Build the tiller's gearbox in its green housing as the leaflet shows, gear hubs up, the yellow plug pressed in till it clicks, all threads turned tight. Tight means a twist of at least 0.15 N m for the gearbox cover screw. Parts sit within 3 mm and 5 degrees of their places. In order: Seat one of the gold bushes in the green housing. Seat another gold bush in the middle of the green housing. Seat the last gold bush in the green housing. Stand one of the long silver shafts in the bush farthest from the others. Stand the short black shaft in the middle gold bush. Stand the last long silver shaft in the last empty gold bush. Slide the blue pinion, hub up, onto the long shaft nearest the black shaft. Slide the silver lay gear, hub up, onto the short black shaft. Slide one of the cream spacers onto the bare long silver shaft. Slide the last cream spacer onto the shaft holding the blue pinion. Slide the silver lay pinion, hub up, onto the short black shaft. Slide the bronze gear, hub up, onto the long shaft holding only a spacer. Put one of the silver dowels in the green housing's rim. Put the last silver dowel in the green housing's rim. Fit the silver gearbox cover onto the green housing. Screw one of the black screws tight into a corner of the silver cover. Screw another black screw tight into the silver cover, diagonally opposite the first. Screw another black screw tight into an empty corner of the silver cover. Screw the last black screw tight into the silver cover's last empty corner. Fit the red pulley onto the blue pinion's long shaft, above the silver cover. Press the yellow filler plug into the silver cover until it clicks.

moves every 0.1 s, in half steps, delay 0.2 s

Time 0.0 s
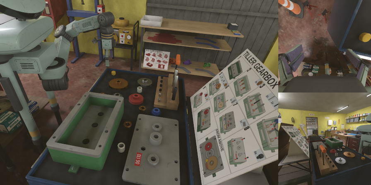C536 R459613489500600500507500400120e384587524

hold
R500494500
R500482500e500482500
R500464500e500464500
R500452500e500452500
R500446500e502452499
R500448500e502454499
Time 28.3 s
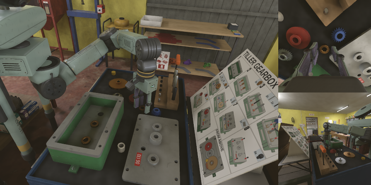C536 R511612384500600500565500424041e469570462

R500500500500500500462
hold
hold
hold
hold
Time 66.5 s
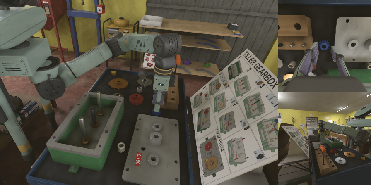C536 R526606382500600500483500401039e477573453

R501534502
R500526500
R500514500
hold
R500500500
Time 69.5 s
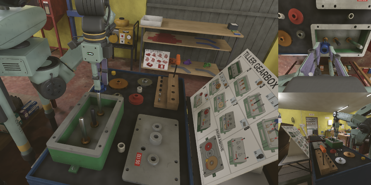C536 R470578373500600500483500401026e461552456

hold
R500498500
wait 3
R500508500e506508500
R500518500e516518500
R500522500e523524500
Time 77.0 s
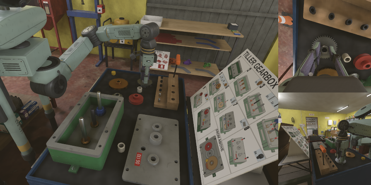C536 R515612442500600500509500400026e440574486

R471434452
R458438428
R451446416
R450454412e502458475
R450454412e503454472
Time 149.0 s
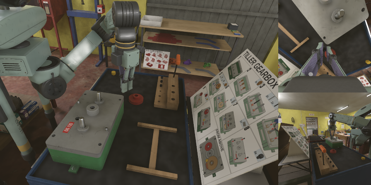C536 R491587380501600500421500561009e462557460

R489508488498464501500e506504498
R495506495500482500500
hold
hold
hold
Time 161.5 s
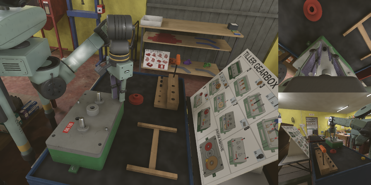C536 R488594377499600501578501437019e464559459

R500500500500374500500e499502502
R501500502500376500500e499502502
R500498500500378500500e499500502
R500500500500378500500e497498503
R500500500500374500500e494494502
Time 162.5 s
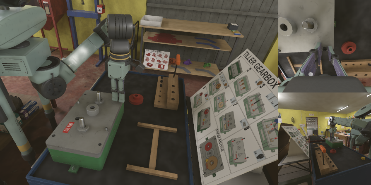C536 R488594377499600499502501600019e463559461

R498500501500376500500e498498499
R500500500500374500500e499496498
R500500500500402500481e499496498
R500500500500450500500
hold
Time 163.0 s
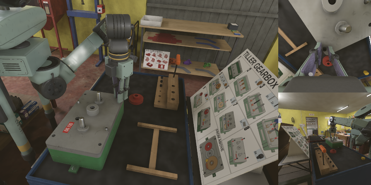C536 R488594377501600499417501555019e462559461

hold
R502502499500500500500
hold
hold
R502502499
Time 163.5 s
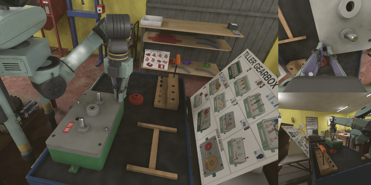C536 R488594377501600499407501536009e462558461

R502502499500528500500
R502502499500574500500
R502502499500610500500e555568490
R502502499500622500500e545556490
R502502499500624500500e521528494
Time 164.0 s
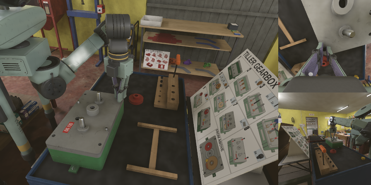C536 R488594377501600499418501557009e465562460

R502502499500624500500e506508498
R502502499500626500500e504506499
R502502499500624500500e504504499
R501502498500628500500e504502499
R501502498500626500500e501498498
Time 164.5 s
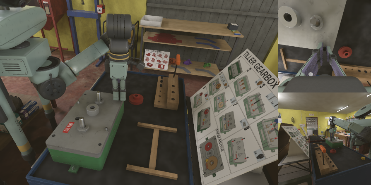C536 R488594378500600499524501597009e472569459

R499502498500622500500e499496498
R499502498500624500500e498496499
R499502498500624500500e499498498
R499502498501624502500e501500498
R499502498501624502500e503502497
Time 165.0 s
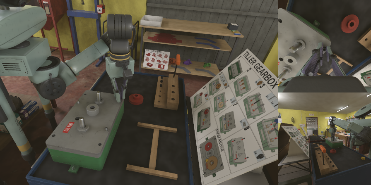C536 R488594377499600500595501531009e472569458

R499502498500624500500e504504499
R500502500500626500500e502500499
R500502500500624500500e498498501
R500502500500622500500e496496501
R500502500500622500500e497498503
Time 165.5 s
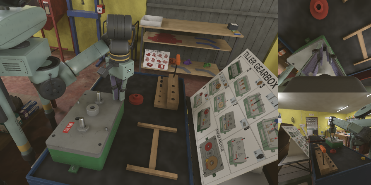C536 R488594377500600501561501421009e472569458

R500502500500626500500e499498502
R500502500500626500500e501502502
R500502500500626500500e506512500
R500502500500624500500e504510501
R500502500500596500500e506512500
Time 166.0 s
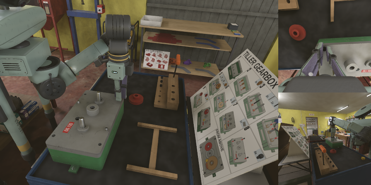C536 R488594377501600501466501406009e472568458

R500502500500548500500
R500502500500514500500
hold
hold
R500502500500498500510
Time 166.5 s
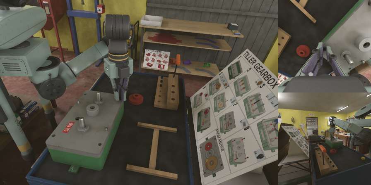C536 R488594377501600500415501447009e473571458

hold
hold
hold
R500500500500474500500
R502500499500426500500
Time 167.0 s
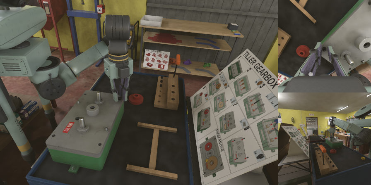C536 R488594377501600500415501447019e473571458

R502500501500388500500e447434512
R500498500500378500500e449436509
R500498500500376500500e476470502
R500500500500378500500e498498501
R502502499500376500500e502502499
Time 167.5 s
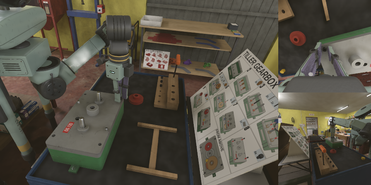C536 R488594377500600501467501405019e465560460

R500500500500378500500e498498501
R500500500500376500500e499500502
R501500502500374500500e499502502
R501500502500376500500e501502502
R500500500500376500500e499502502
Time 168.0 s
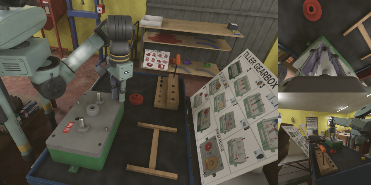C536 R488594377499600501570501429019e464560459

R500500500500376500500e499500502
R500500500500378500500e497498503
R500498500500376500500e495496503
R500500500500374500500e494496502
R500500500500378500500e494498502
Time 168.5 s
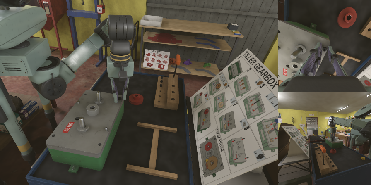C536 R488594377499600500591502542019e463559460

R500500500500378500500e501502502
R498500501500374500500e502504501
R498500501500376500500e502504501
R500500500500374500500e500502500
R500500500500378500500e499498498
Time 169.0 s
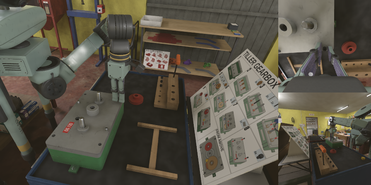C536 R488594377500600499514501599019e463559461

R500500500500376500500e498496499
R500500500500374500500e489486499
R500500500500402500481e491488498
R500500500500452500500
hold
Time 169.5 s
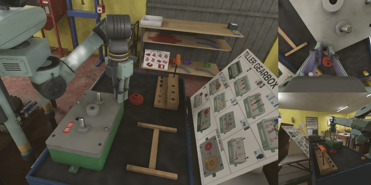C536 R488594377501600499411501546019e462558461

hold
hold
hold
R502502499500528500500
R502502499500574500500
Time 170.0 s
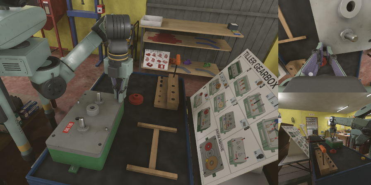C536 R488594377501600499406501535009e461557461

R502502499500612500500e556568494
R502502499500622500500e553566490
R502502499500624500500e531540492
R502502499500624500500e512516497
R502502499500624500500e502504499
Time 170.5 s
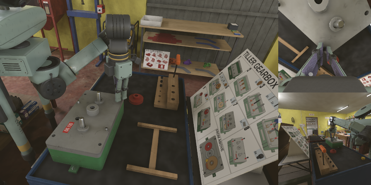C536 R488594378500600499449501586009e470568459

R502502499500626500500e500500500
R501502498500626500500e500498500
R501502498500626500500e499496498
R499502498500626500500e499498498
R499502498500622500500e501500498
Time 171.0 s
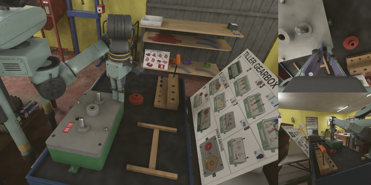C536 R488594378500600499564501577009e472569459

R499502498501624502500e503500497
R499502498501624502500e503500497
R499502498500628500500e501500498
R499502498500626500500e500500500
R500502500500624500500e500500500
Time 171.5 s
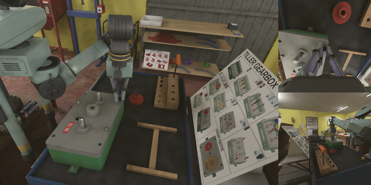C536 R488594377499600501597501476009e472569458

R500502500500622500500e498496501
R500502500500624500500e498498501
R500502500500626500500e500500500
R500502500500624500500e500502500
R500502500500622500500e501502502
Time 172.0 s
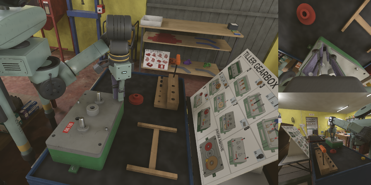C536 R488594377500600501521501402009e472569458

R500502500500626500500e501502502
R500502500500626500500e515522496
R500502500500596500500e515524496
R500502500500548500500
hold
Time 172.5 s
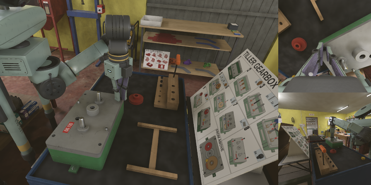C536 R488594377501600500422501437009e474572457

R500502500500502500500
hold
hold
R500502500500498500510
hold
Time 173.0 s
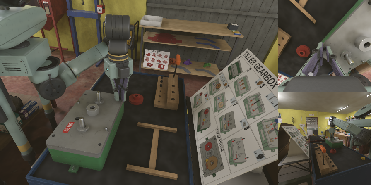C536 R488594377501600500415501447009e474572457

hold
hold
R500500500500474500500
R502500499500426500500e466454511
R502500499500388500500
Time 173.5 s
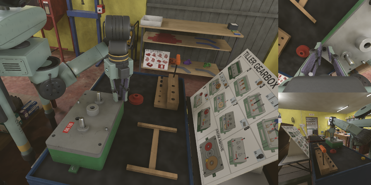C536 R488594377501600500415501447019e474572457

R500498500500376500500
R500500500500378500500e470464504
R501500502500376500500e490490503
R501500502500374500500e502504501
R501498502500378500500e502502499
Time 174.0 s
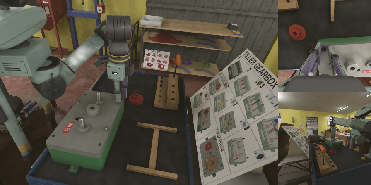C536 R488594377500600501488501401019e464559459

R500500500499378498500e502502499
R502500499500374500500e501502502
R500500500500374500500e498500501
R500500500500378500500e496498501
R500500500500374500500e495498503
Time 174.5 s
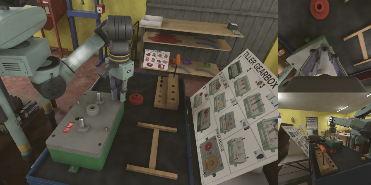C536 R488594377499600501584501446019e465560460

R500500500500378500500e495496503
R500500500500374500500e497498503
R500500500500374500500e499500502
R500500500500376500500e499502502
R500500500500376500500e499502502
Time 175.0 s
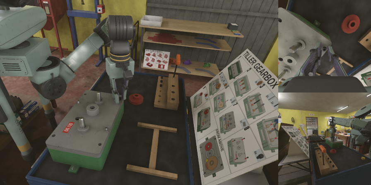C536 R488594377499600500579501561019e463559460

R500500500500378500500e502506501
R500500500500376500500e503506503
R500500500500376500500e501500502
R498500501500376500500e496496501
R498500501500374500500e494494500
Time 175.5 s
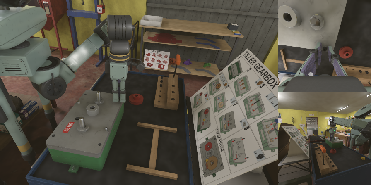C536 R488594377500600499491501600019e463560461

R500500500500376500500e491490498
R500500500500404500481
R500500500500450500500e489486499
hold
hold
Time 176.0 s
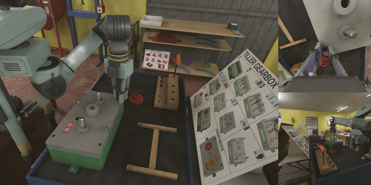C536 R488594377501600499409501541018e461557461

hold
R502502499500500500500
R502502499500526500500
R502502499500574500500
R502502499500612500500e554566494
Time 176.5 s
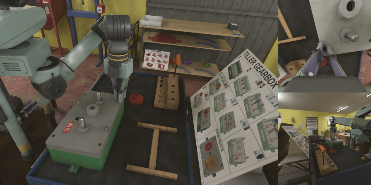C536 R488594377501600500407501537009e462558461

R502502499500624500500
R502502499500628500500e539550492
R502502499498626501500e514518496
R502502499498626501500e501502502
R502502499500624500500e500498500
